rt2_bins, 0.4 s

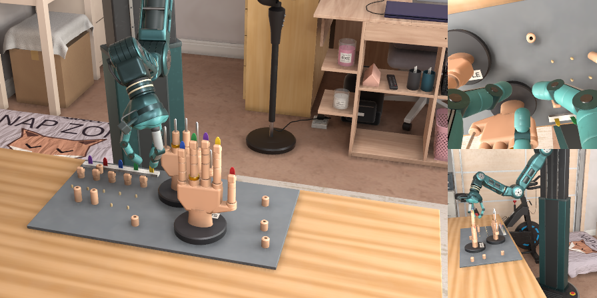R 509 -287 1023, -1 1 -100, -99 -11 0, 27, tips 0 -22 153, 19 11 152, -19 11 153. Base. Camera 1778 -823 1792, -76 44 -48, 50 87 1

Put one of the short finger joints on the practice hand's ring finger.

0 138 97 67 128 128 113 208 128 128 128 128 128 128 128 128 128 128 128 128
